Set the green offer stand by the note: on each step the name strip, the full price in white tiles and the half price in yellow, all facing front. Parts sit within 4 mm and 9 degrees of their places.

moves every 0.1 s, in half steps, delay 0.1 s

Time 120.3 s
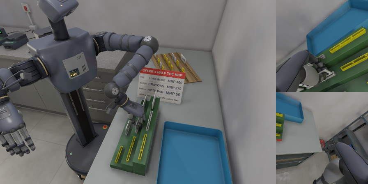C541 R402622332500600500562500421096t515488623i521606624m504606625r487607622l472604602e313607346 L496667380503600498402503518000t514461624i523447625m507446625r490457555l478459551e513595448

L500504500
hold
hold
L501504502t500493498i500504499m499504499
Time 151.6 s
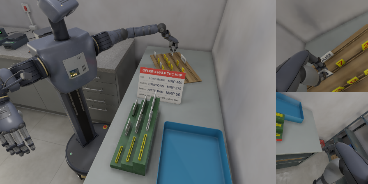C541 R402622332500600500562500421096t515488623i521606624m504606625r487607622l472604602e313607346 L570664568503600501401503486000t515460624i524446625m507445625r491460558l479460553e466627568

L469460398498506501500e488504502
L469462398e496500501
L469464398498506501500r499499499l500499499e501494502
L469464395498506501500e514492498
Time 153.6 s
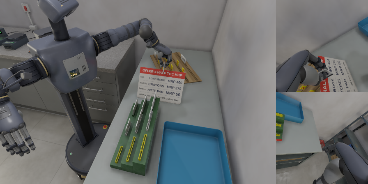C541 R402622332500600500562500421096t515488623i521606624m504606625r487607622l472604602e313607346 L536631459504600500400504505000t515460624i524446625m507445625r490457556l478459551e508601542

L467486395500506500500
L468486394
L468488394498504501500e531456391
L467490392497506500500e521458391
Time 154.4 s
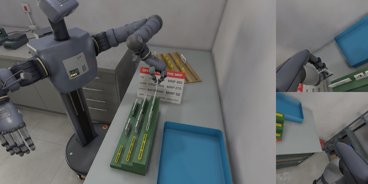C541 R402622332500600500562500421096t515488623i521606624m504606625r487607622l472604602e313607346 L522626413504600500401504512000t515460624i524446625m507445625r490457556l478459551e523583496

L465498393499506498500e484484394
L467502395499506498500e479490397
L468512399498506501500e476500403
L474540412498506501500
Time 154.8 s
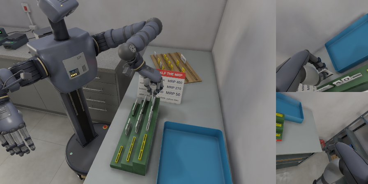C541 R402622332500600500562500421096t515488623i521606624m504606625r487607622l472604602e313607346 L514627390505600500401505516000t515460624i524446625m507445625r490457556l478459551e519580472

L479570429499506498500
L487592453
L492600475499504498500e500550469
L497590490497504500500e504540486
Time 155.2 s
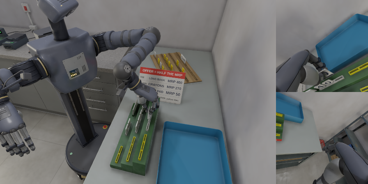C541 R402622332500600500562500421096t515488623i521606624m504606625r487607622l472604602e313607346 L510642377505600500402505519000t515460624i524446625m507445625r490457556l478459551e516586457

L499568498
L498536501
hold
hold
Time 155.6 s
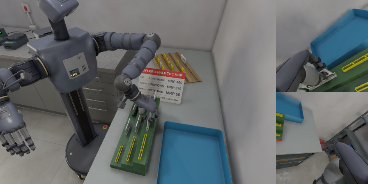C541 R402622332500600500562500421096t515488623i521606624m504606625r487607622l472604602e313607346 L510654376505600498402505521000t515460624i524446625m507445625r490457556l478459551e516593454

L501500502
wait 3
L500500503
hold
hold
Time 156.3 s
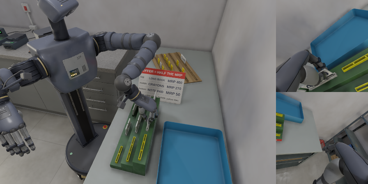C541 R402622332500600500562500421096t515488623i521606624m504606625r487607622l472604602e313607346 L510654376505600498402505521000t515460624i524446625m507445625r490457556l478459551e517593455

hold
L500500500
L497502500500496497500
L496506498499494496500
L497510497
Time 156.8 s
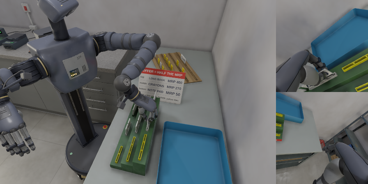C541 R402622332500600500562500421096t515488623i521606624m504606625r487607622l472604602e313607346 L510655376506600498402506519000t515460624i524446625m507445625r490457556l478459551e516593454

L499512498
L501510502
L501510502
L500512500
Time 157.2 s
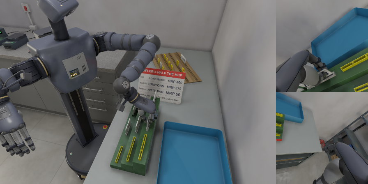C541 R402622332500600500562500421096t515488623i521606624m504606625r487607622l472604602e313607346 L510657376507600498402507518000t515460624i524446625m507445625r490457556l478459551e516595453

L500510500
hold
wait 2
L498502501t501493498i499504499m499504499
L500504500t500499500i500501500m500501500
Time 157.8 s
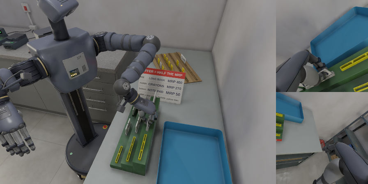C541 R402622332500600500562500421096t515488623i521606624m504606625r487607622l472604602e313607346 L510658376507600498402507518000t515460624i524446625m507445625r490457556l478459551e516596453

L500504500t500501500i500499500m500499500
Lt500502500i500497500m500497500
Lt500503500i500495500m500496500
Lt500506500i500493500m500494500r500501502l500501501
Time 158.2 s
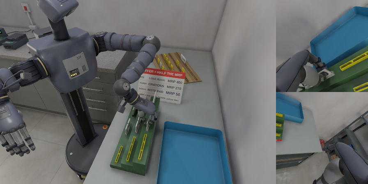C541 R402622332500600500562500421096t515488623i521606624m504606625r487607622l472604602e313607346 L510659376507600498402507518003t514462625i524445626m507443625r490457556l478459551e516596453

L500500500m500496500r500502504l500501503
Lr500501503
L500496500r500501506l501501505
L500474500t501501500
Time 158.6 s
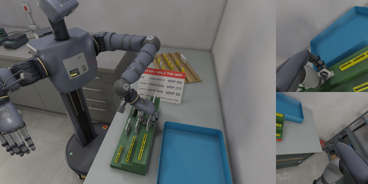C541 R402622332500600500562500421096t515488623i521606624m504606625r487607622l472604602e313607346 L509659376507600498402507518014t514468625i524438626m507438625r490459559l478460553e516596453

L501446502r500500504l500500503
L505420509501498502500r500500502l500500502e497452515
L510406521501496502500r500500502l500500502
L520410543500494500500
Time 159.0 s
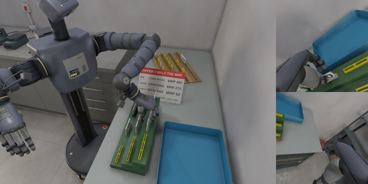C541 R402622332500600500562500421096t515488623i521606624m504606625r487607622l472604602e313607346 L510649377507600498402507518015t515469625i524438626m507438625r490459564l478460558e516591455

L534430568500494500500r500501501
L545456588501494502500
L551480598501494502500e524492597
L552492600501494502500e521498605
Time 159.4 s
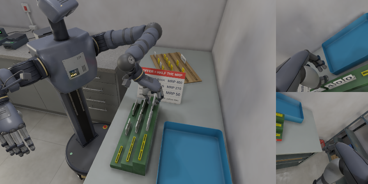C541 R402622332500600500562500421096t515488623i521606624m504606625r487607622l472604602e313607346 L516634390506600499401506514015t515469625i524438626m507438625r490460566l478460559e520584469

L549494599501494502500e516506606
L549498599501494502500e509514604
L549500599500494500500e502514608
L552502600500492500500
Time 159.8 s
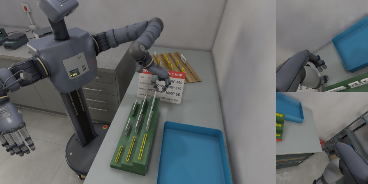C541 R402622332500600500562500421096t515488623i521606624m504606625r487607622l472604602e313607346 L527633411505600499401505509015t515469625i524438626m507438625r490460566l478460559e523585491

L552502600501492502500
L549506599501494502500
L549508599500494500500
L549512599500494500500
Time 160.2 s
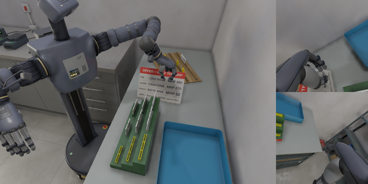C541 R402622332500600500562500421096t515488623i521606624m504606625r487607622l472604602e313607346 L538633432505600499400505504015t515469625i524438626m507438625r490460566l478460559e521591514

L551514598501494502500
L551516598501494502500
L550518597500492500500
L548522598500492500500
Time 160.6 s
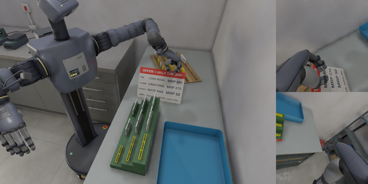C541 R402622332500600500562500421096t515488623i521606624m504606625r487607622l472604602e313607346 L549636453504600499400504500015t515469625i524438626m507438625r490460566l478460559e514599534

L548524598500494500500
L548526598501494502500
L550528597501494502500
L548532595500494500500
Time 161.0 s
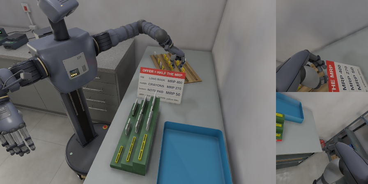C541 R402622332500600500562500421096t515488623i521606624m504606625r487607622l472604602e313607346 L560641474503600500400503495015t515469625i524438626m507438625r490460566l478460559e504606548

L547534594500494500500e457526536
L547536594500492500500e462524529
L547538594500492500500e467524523
L547540594500494500500e473512520
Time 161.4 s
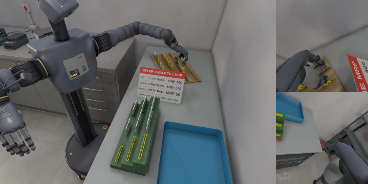C541 R402622332500600500562500421096t515488623i521606624m504606625r487607622l472604602e313608346 L570649494502600500400502491015t515469625i524438626m507438625r490460566l478460559e495611556

L546544592502494499500e476512515
L545546591502494499500
L546544586500494500500
L541558583500492500500
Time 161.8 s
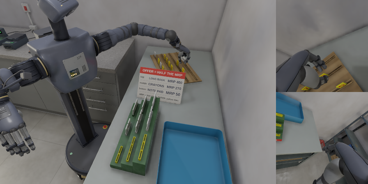C541 R402622332500600500562500421096t515488623i521606624m504606625r487607622l472604602e313607346 L580658514502600500401502486015t515469625i524438626m507438625r490460566l478460559e490614559

L535568570500494500500
L523570546500496500500
L511560522
L502538506
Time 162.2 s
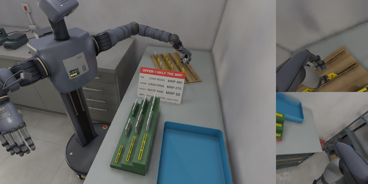C541 R402622332500600500562500421096t515488623i521606624m504606625r487607622l472604602e313607346 L587671529501600500402501482015t515469625i524438626m507438625r490460566l478460559e490613559

hold
hold
hold
L500500500
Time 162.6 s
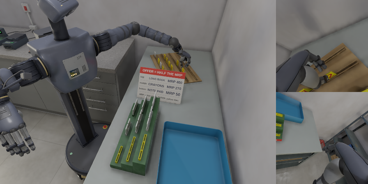C541 R402622332500600500562500421096t515488623i521606624m504606625r487607622l472604602e313607346 L588676529501600500402501482015t515469625i524438626m507438625r490460566l478460559e491613559

hold
hold
hold
L500500497
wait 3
L498516501
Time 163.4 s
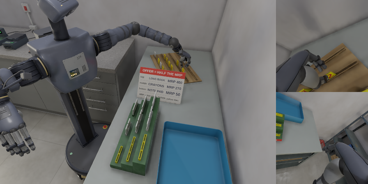C541 R402622332500600500562500421096t515488623i521606624m504606625r487607622l472604602e313607346 L588676529501600500402501482015t515469625i524438626m507438625r490460566l478460559e491613559

L498532501502500499500
L501540502
L501536502t500495500i500506500m500504500
L500524500t500494500m500505500
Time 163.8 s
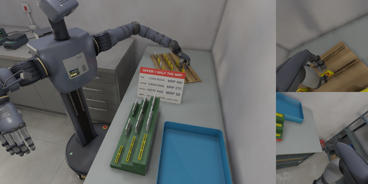C541 R402622332500600500562500421096t515488623i521606624m504606625r487607622l472604602e313607346 L588682529502600501402502482015t515469625i524438626m507438625r490460566l478460559e492612558

L500510500t500494500i500507500m500505500
Lt500495500i500507500m500505500
Lt500495500i500506499m500505500
Lt500499500i499503499m500505500
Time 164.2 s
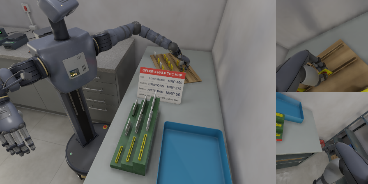C541 R402622332500600500562500421096t515488623i521606624m504606625r487607622l472604602e313607346 L588685529502600501402502482002t515462625i524445627m507444625r490460566l478460559e493612557

Lt500493497i498505498m500502498
L500498500t501487495i498507497m499503497r500500498l501500498
L500482500t502483494i498509497m499504497r500500497
L499460498m499505497r500500497l501500497e488510507
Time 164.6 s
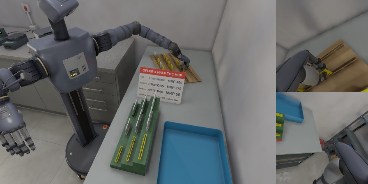C541 R402622332500600500562500421096t515488623i521606624m504606625r487607622l472604602e313607346 L588685529502600501402502482000t515462625i524447626m507446625r490460565l479460559e493612557

L499430498r500500497
L497408497500502500500m500506497r500500497l500500498
L495394494500504500500r500500497l500500498
L491390489500506500500
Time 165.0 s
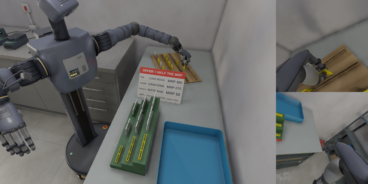C541 R402622332500600500562500421096t515488623i521606624m504606625r487607622l472604602e313607346 L588671529502600501402502482000t515461624i524448626m506446625r490460561l479460556e490613559

L486390480500506500500r500499497l500499498
L478396471500506500500e503504497
L463412453500506500500l500499498e503506497
L450434435500506500500r500499498l500499498e503504497
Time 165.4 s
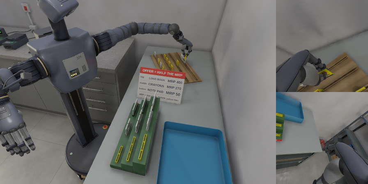C541 R402622332500600500562500421096t515488623i521606624m504606625r487607622l472604602e313607346 L585648525503600500401503486000t515461624i524448626m507446625r490460558l479459553e489614560

L440462422
L434482415500504500500
L431492409498506501500r499498499
L430496407498506501500
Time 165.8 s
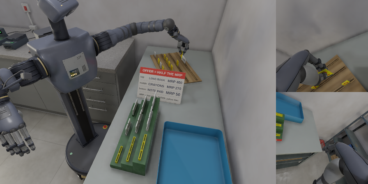C541 R402622332500600500562500421096t515488623i521606624m504606625r487607622l472604602e313607346 L573638510504600501401504490000t515461624i524448626m507446625r491459556l478458551e489614560

L432498406500506503500
L432500406501506502500
L433500405500506500500
L433500407498506501500
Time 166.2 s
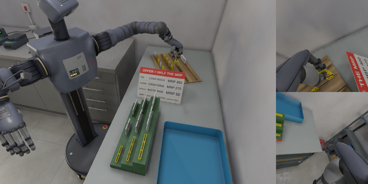C541 R402622332500600500562500421096t515488623i521606624m504606625r487607622l472604602e313607346 L558638490503600501400504494000t515461624i524448626m507446625r490457556l478458551e493611557

L433502407498506501500
L436504408498506501500
L437506406500506500500
L436506405500506500500e559462427
